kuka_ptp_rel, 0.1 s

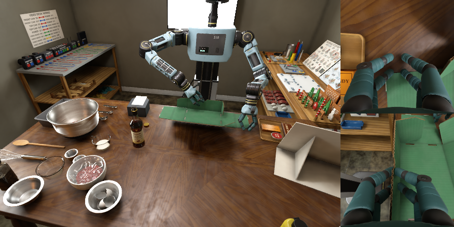R joints 81 47 -113 111 104 -26 44, 397 -23 944, 2 69 -72, 100 1 4, 0, tips 19 -11 132, 19 1 128, -19 6 130, -19 -7 130. L joints 29 31 -30 88 32 -79 111, 577 252 913, 38 -2 -93, -6 -100 0, 14, tips 19 15 131, 19 -15 131, -19 -15 131, -19 15 131. Torso joints 794. Base. Camera 1476 -7 1581, -81 -17 -56, -20 98 -1

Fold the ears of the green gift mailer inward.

R: PTP_REL {A1 -0.03, A2 -0.02, A3 0.07, A4 -0.08, A5 0.10, A6 -0.07, A7 -0.09}
L: PTP_REL {A1 0.08, A2 -0.05, A3 -0.02, A4 -0.12, A5 0.01, A6 0.00, A7 -0.04}
